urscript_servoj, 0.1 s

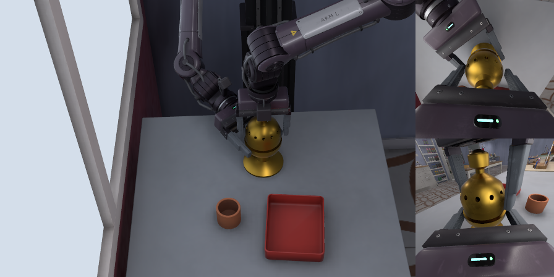R joints -26 -6 5 82 -46 13 153, 392 -37 926, 77 62 -17, 63 -78 0, 89. L joints 64 7 -95 80 -77 -25 162, 394 -35 967, 0 0 -100, -2 100 0, 94. Torso joints 945. Camera 1510 -74 2175, -67 -6 -74, -1 100 -7
servoj([-0.4536, -0.1037, 0.0893, 1.4279, -0.7964, 0.2206, 2.6761]) # right
rq_move(48) # right
servoj([1.1091, 0.1212, -1.6498, 1.3961, -1.3489, -0.4313, 2.8310]) # left
rq_move(37) # left
set_torso([0.945])

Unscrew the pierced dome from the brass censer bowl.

servoj([-0.4540, -0.1037, 0.0895, 1.4288, -0.7973, 0.2203, 2.6772]) # right
rq_move(72) # right
servoj([1.1141, 0.1191, -1.6569, 1.3990, -1.3469, -0.4256, 2.7942]) # left
